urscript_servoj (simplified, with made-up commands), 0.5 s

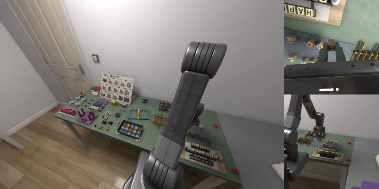R joints 12 35 109 1 36 -28, 414 -141 113, 0 1 -100, -27 96 1, 17. Torso joints 475. Base. Camera -87 29 751, 75 27 -60, 34 -94 0
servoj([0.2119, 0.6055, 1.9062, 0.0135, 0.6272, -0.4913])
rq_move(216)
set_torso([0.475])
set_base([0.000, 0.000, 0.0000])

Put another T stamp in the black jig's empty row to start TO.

servoj([0.3688, 0.5380, 2.0605, 0.0011, 0.5432, -1.5342])
rq_move(255)
set_base([0.000, 0.000, 0.0002])
